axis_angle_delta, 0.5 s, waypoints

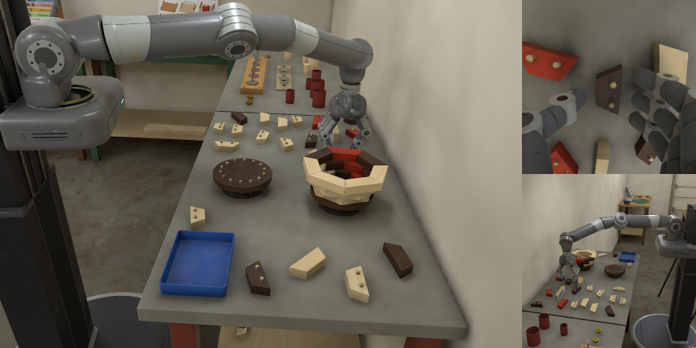R 793 215 48, 0 0 -100, -100 9 0, 55, tips 0 -40 176, 30 38 178, 0 38 178, -30 38 178. Base. Camera 394 -934 610, 11 86 -49, 99 -11 3

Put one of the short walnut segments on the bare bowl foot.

position: 0.1 0.0 -1.7; rotation: -0.14 -0.99 0.01 0.2; gripper: 5.4; thumb: 0.0 0.2 0.0; index: 0.0 -0.2 0.0; middle: 0.0 -0.2 0.0; ring: 0.0 -0.2 0.0
